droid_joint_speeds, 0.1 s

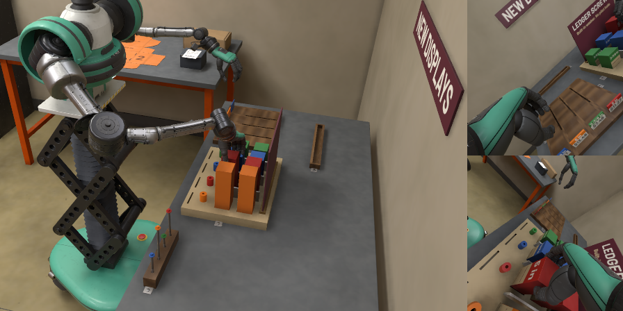R joints 56 33 -64 80 87 -63 -60, 513 -70 929, 12 -2 -99, -1 100 -2, 47, tips 15 15 124, 21 77 125, 4 78 125, -13 77 121, -28 73 109. L joints -36 49 36 116 72 -46 -18, 398 438 981, 24 -5 -97, -95 20 -24, 28, tips 15 -25 124, 21 -68 125, 4 -68 125, -12 -69 122, -28 -71 110. Torso joints 361. Base. Camera 764 -1321 1804, -15 81 -56, 97 22 5

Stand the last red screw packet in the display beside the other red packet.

[-0.03, -0.03, 0.02, -0.10, 0.05, 0.00, -0.09, 0.66, 0.000, 0.000, 0.000, 0.000, 0.000, 0.000, 0.000, 0.000, 0.000, 0.000, 0.000, 0.000, 0.000, 0.000, 0.000, 0.00, 0.00, 0.00, 0.00, 0.00, 0.00, 0.00, 0.71, 0.000, 0.000, 0.000, 0.000, 0.000, 0.000, 0.000, 0.000, 0.000, 0.000, 0.000, 0.000, 0.000, 0.000, 0.000, 0.000, 0.000, 0.000, 0.00]
